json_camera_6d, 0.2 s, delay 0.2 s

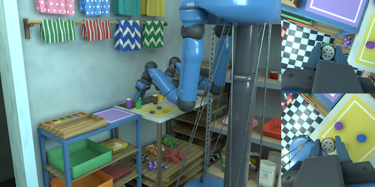R 136 -8 1809, -41 90 16, -15 -24 96, 34. L -14 31 1658, -34 82 46, 59 -20 78, 34. Base. Camera 1323, -1 -97 -24
{"right": {"position": [0.136, -0.008, 1.809], "rotation": [-0.900, -0.369, -0.232, -0.150, -0.236, 0.960], "gripper": 0.034}, "left": {"position": [-0.014, 0.031, 1.658], "rotation": [-0.736, -0.534, 0.417, 0.588, -0.199, 0.784], "gripper": 0.034}, "base": [0.000, 0.000, 0.000]}

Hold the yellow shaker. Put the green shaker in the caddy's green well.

{"right": {"position": [0.135, -0.008, 1.808], "rotation": [-0.901, -0.367, -0.232, -0.150, -0.237, 0.960], "gripper": 0.000}, "left": {"position": [-0.015, 0.032, 1.658], "rotation": [-0.736, -0.533, 0.416, 0.588, -0.200, 0.784], "gripper": 0.000}, "base": [0.031, 0.100, -0.030]}
